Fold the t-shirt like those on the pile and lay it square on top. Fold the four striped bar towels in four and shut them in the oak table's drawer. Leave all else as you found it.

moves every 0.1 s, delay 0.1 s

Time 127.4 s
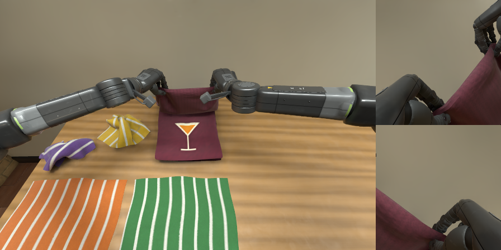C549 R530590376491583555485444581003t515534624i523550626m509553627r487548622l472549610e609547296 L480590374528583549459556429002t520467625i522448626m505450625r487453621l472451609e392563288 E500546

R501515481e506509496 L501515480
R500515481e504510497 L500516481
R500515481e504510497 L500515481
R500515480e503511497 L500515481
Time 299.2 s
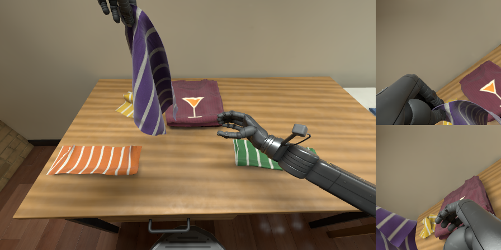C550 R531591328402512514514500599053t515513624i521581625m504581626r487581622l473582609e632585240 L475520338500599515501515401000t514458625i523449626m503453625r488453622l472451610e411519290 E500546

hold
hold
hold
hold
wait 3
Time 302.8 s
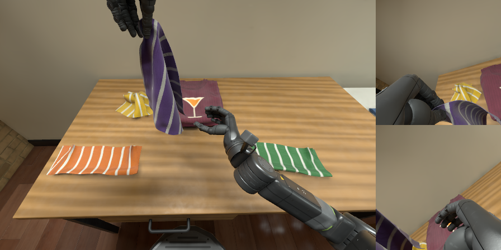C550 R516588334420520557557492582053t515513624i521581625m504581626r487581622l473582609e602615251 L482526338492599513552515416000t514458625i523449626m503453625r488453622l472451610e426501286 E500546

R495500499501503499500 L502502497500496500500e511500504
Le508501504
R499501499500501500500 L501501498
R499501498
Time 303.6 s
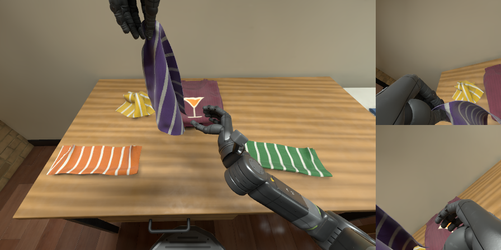C550 R515587334423520561561492579053t515513624i521581625m504581626r487581622l473582609e599616252 L483526338491599513556515419000t514458625i523449626m503454625r488453622l472451610e427499285 E500546

hold
hold
hold
hold
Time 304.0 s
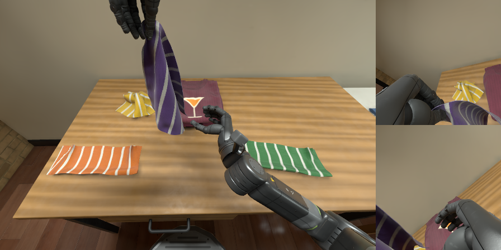C550 R515587334423520561561492579053t515513624i521581625m504581626r487581622l473582609e599616252 L483526338491599513556515419000t514458625i523449626m503454625r488453622l472451610e427500285 E500546

hold
hold
hold
R495502501
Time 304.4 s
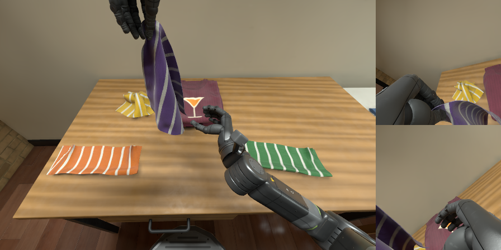C550 R515587334423520561561492579053t515513624i521581625m504581626r487581622l473582609e599616252 L483526338491599513556515419000t514458625i523449626m503454625r488453622l472451610e427500285 E500546

R491503505500501499500
R486504508
R484505510501502499500
R482505511501502500500
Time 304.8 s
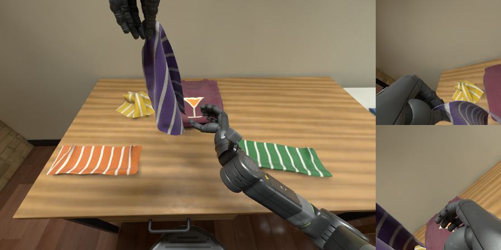C550 R511588337424520562561492579053t515513624i521581625m504581626r487581622l473582609e594618255 L483526338491599513556515419000t514458625i523449626m503454625r488453622l472451610e427500285 E500546

R482505512501503500500
R482505512e477501519
R483505511500502499500e479499519
R485505510500502499500e481498517
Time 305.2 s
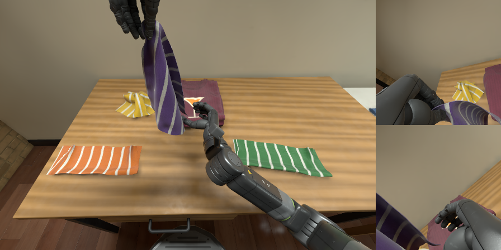C550 R504590342426520564564491576053t515513624i521581625m504581626r487581622l473582609e585620259 L483526338491599513556515419000t514458625i523449626m503454625r488453622l472451610e427499285 E500546

R487504508501502499500e482498514
R490504506e486498512
R492503504500501500500e489497511
R496501501500501500500
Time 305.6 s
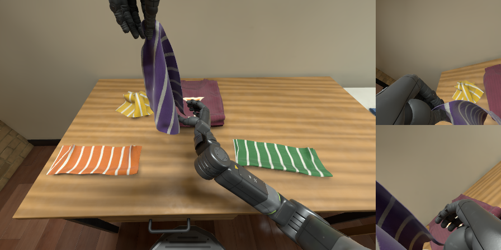C550 R500591346428520566565490575053t515513624i521581625m504581626r487581622l473582609e580620261 L483526338491599513556515419000t514458625i523449626m503454625r488453622l472451610e427499285 E500546

hold
R500501498
hold
hold
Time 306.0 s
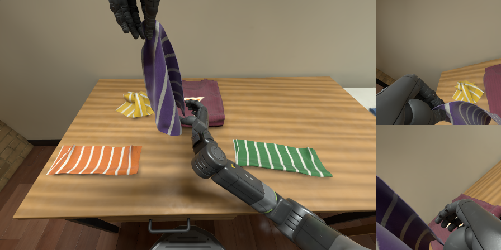C550 R499592347428520567566490574053t515513624i521581625m504581626r487581622l473582609e579621261 L483526338491599513556515419000t514458625i523449626m503454625r488453622l472451610e427499285 E500546

hold
hold
hold
hold
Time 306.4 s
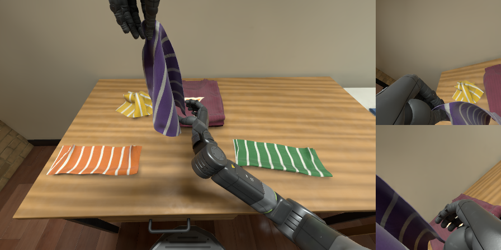C550 R499592347428520567566490574053t515513624i521581625m504581626r487581622l473582609e579621261 L483526338491599513556515419000t514458625i523449626m503454625r488453622l472451610e427499285 E500546

hold
hold
hold
hold
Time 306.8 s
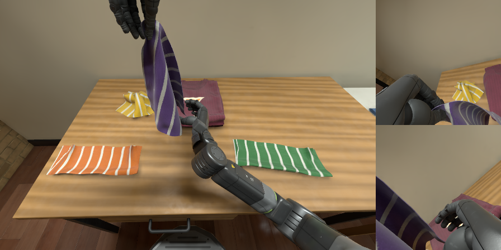C550 R499592347428520567566490574053t515513624i521581625m504581626r487581622l473582609e579621261 L483526338491599513556515419000t514458625i523449626m503454625r488453622l472451610e427499285 E500546

hold
hold
hold
hold
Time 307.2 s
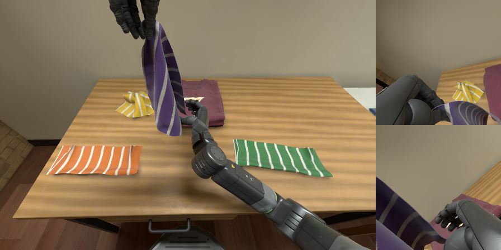C550 R499592347428520567566490574053t515513624i521581625m504581626r487581622l473582609e579621261 L483526338491599513556515419000t514458625i523449626m503454625r488453622l472451610e427499285 E500546

hold
hold
hold
hold
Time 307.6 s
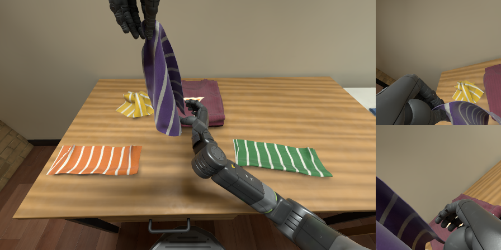C550 R499592347428520567566490574053t515513624i521581625m504581626r487581622l473582609e579621261 L483526338491599513556515419000t514458625i523449626m503454625r488453622l472451610e427499285 E500546

hold
hold
Rt500506500i500495500m500494500r500495500l500496500
hold
